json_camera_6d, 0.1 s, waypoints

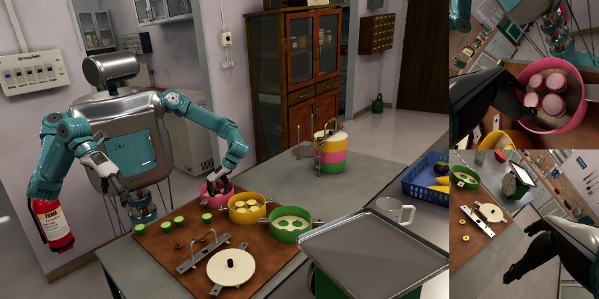R -319 133 854, 11 92 38, 77 17 -62, 96, tips 15 -12 123, 21 106 124, 4 106 125. L -28 192 1265, 11 92 38, 96 -20 19, 26, tips 15 -18 125, 15 -73 126, 7 -45 62. Base. Camera 714, -11 -92 -38
{"right": {"position": [-0.319, 0.133, 0.854], "rotation": [0.632, -0.362, 0.685, 0.767, 0.169, -0.619], "gripper": 0.096, "thumb": [0.015, -0.012, 0.123], "index": [0.021, 0.106, 0.124], "middle": [0.004, 0.106, 0.125]}, "left": {"position": [-0.028, 0.192, 1.265], "rotation": [-0.245, -0.344, 0.906, 0.963, -0.195, 0.186], "gripper": 0.026, "thumb": [0.015, -0.018, 0.125], "index": [0.015, -0.073, 0.126], "middle": [0.007, -0.045, 0.062]}, "base": [0.000, 0.000, 0.000]}

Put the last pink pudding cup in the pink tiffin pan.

{"right": {"position": [-0.319, 0.133, 0.854], "rotation": [0.632, -0.362, 0.685, 0.767, 0.169, -0.619], "gripper": 0.096, "thumb": [0.015, -0.012, 0.123], "index": [0.021, 0.106, 0.124], "middle": [0.004, 0.106, 0.125]}, "left": {"position": [-0.031, 0.177, 1.257], "rotation": [-0.245, -0.344, 0.906, 0.963, -0.194, 0.186], "gripper": 0.028, "thumb": [0.015, -0.017, 0.125], "index": [0.015, -0.073, 0.126], "middle": [0.007, -0.045, 0.062]}, "base": [0.000, 0.000, 0.000]}
